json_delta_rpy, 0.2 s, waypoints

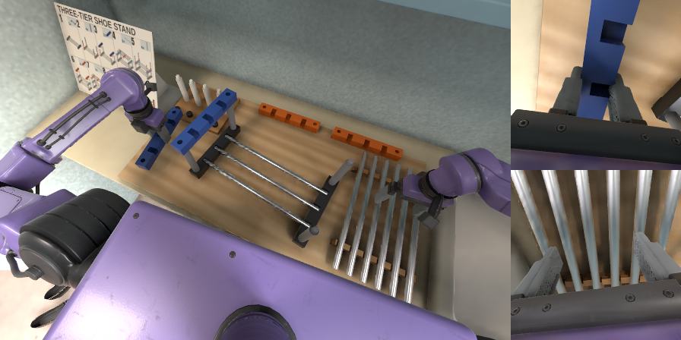R 399 -300 84, 0 0 -100, 0 100 0, 94. L 374 456 77, 1 0 -100, 3 -100 0, 36. Base. Head 20 64. Camera 109 21 634, 41 15 -90, 34 -94 0

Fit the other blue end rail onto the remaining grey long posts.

{"right": {"position": {"x": 0.1, "y": -0.2, "z": -0.2}}, "left": {"position": {"x": -2.5, "y": -4.2, "z": 54.9}, "rotation": {"roll": 0.4, "pitch": 0.6, "yaw": 12.0}, "grip": 0.27}, "base": {"forward": 0.1, "left": 0.0, "turn_left": 0.0}}
